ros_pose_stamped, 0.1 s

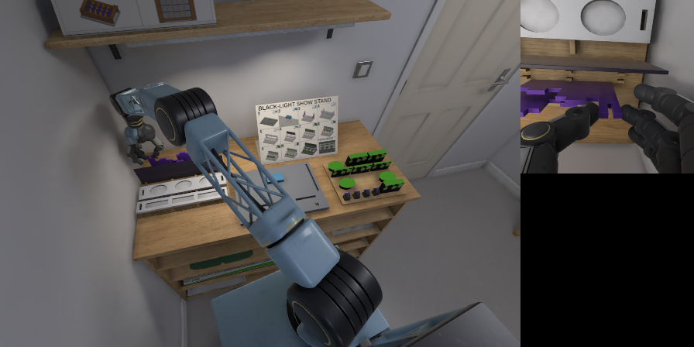R 908 348 1003, 1 4 -100, 16 99 4, 23, tips 0 -21 176, 30 41 178, 0 25 180, -30 40 178. Base. Camera 11 174 1780, 59 -25 -77, -38 -92 0
pose: {position: {x: 0.9076, y: 0.3477, z: 1.0032}, orientation: {x: 0.082, y: 0.996, z: 0.019, w: 0.002}}
gripper: {position: 0.0227}
thumb: {thumb_x: 0.0000, thumb_y: -0.0208, thumb_z: 0.1759}
index: {index_x: 0.0303, index_y: 0.0408, index_z: 0.1783}
middle: {middle_x: 0.0000, middle_y: 0.0252, middle_z: 0.1799}
ring: {ring_x: -0.0303, ring_y: 0.0405, ring_z: 0.1777}
base: {forward: 0.0000, left: 0.0000, turn_left: 0.000}

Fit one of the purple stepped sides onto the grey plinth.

pose: {position: {x: 0.9078, y: 0.3478, z: 1.0104}, orientation: {x: 0.082, y: 0.996, z: 0.018, w: 0.002}}
gripper: {position: 0.0081}
thumb: {thumb_x: 0.0000, thumb_y: -0.0024, thumb_z: 0.1682}
index: {index_x: 0.0303, index_y: 0.0411, index_z: 0.1788}
middle: {middle_x: 0.0000, middle_y: 0.0035, middle_z: 0.1730}
ring: {ring_x: -0.0303, ring_y: 0.0414, ring_z: 0.1781}
